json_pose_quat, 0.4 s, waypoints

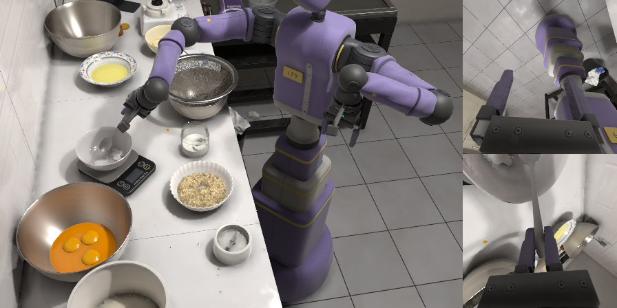R 447 -352 147, 2 -66 -75, 34 -70 62, 11. L 261 202 228, 0 0 -100, 0 -100 0, 68. Camera 1171 482 1081, -58 -39 -71, -57 82 2
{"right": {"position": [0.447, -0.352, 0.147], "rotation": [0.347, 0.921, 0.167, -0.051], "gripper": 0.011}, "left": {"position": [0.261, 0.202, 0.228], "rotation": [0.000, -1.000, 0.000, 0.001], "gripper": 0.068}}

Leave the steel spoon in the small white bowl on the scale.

{"right": {"position": [0.451, -0.372, 0.134], "rotation": [0.164, 0.981, 0.100, 0.014], "gripper": 0.006}, "left": {"position": [0.261, 0.202, 0.229]}}
